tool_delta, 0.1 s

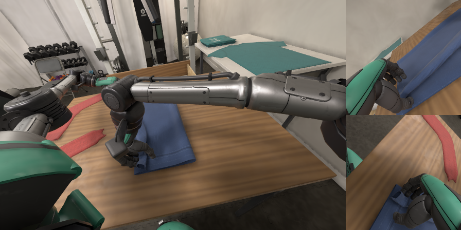R -130 332 176, 35 93 4, -92 36 -13, 44, tips 15 17 124, 21 76 126, 4 77 125, -12 77 121, -28 79 109. L -313 335 556, 41 91 5, -90 41 -14, 44, tips 15 -17 125, 21 -76 125, 4 -77 125, -12 -77 122, -28 -79 109. Base. Head 31 31. Camera 1207, -8 68 73, 99 12 0

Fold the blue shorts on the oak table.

R500499494499500500499t500500500i500500500r499500501l499500501 L500501496500500500499t500500500i500500500m500500500r500500500l500500500 B500500500 E499500
